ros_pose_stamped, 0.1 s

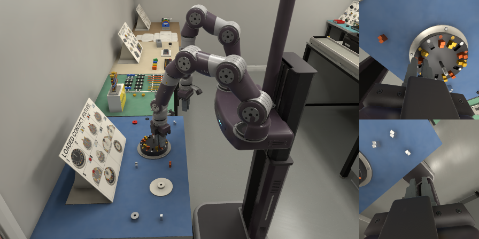R 276 -263 122, -1 0 -100, -52 -85 0, 14. L 415 -24 70, 1 0 -100, 64 -76 1, 14. Base. Camera 374 963 877, -4 -83 -56, -100 5 0
right_pose: {position: {x: 0.2762, y: -0.2625, z: 0.1218}, orientation: {x: 0.963, y: -0.269, z: -0.003, w: 0.001}}
right_gripper: {position: 0.0141}
left_pose: {position: {x: 0.4146, y: -0.0237, z: 0.0703}, orientation: {x: 0.939, y: 0.343, z: 0.004, w: 0.003}}
left_gripper: {position: 0.0140}
base: {forward: 0.0000, left: 0.0000, turn_left: 0.000}

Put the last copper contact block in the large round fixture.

right_pose: {position: {x: 0.2761, y: -0.2623, z: 0.1220}, orientation: {x: 0.963, y: -0.269, z: -0.002, w: 0.002}}
left_pose: {position: {x: 0.4038, y: -0.0031, z: 0.0815}, orientation: {x: 0.966, y: 0.260, z: 0.003, w: 0.003}}
left_gripper: {position: 0.0260}
